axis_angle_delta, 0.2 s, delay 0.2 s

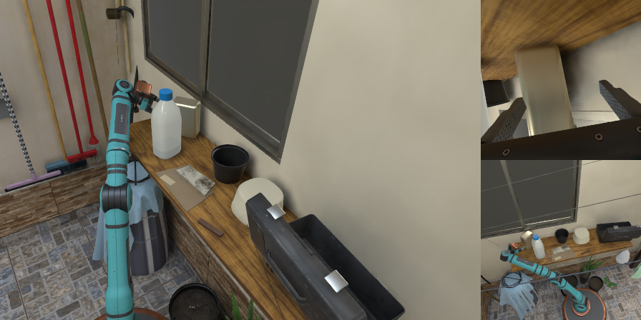R 861 33 1301, 14 -91 -40, 99 16 -1, 110. Camera -569 -416 2133, 80 2 -60, 11 -99 11

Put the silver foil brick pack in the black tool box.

position: -1.6 -1.3 5.4; rotation: -0.79 -0.08 -0.61 12.3
